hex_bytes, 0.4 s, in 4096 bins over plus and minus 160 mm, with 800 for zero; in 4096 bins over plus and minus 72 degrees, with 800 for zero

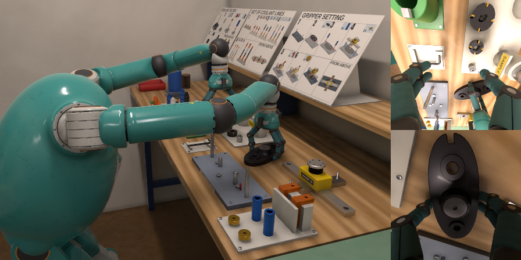R 234 499 1113, 0 100 0, 74 0 -67, 81, tips 0 -51 146, 12 48 147, -12 48 147. L 92 400 1253, 4 99 -11, 95 0 30, 93, tips 0 56 146, 12 -55 147, -12 -55 147. Base. Camera 1417, 0 35 94, 100 1 0

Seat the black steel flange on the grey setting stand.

8788287FE802807A9979580080080080080080080080080080080080080080080041F800800800800800800800800800800800800
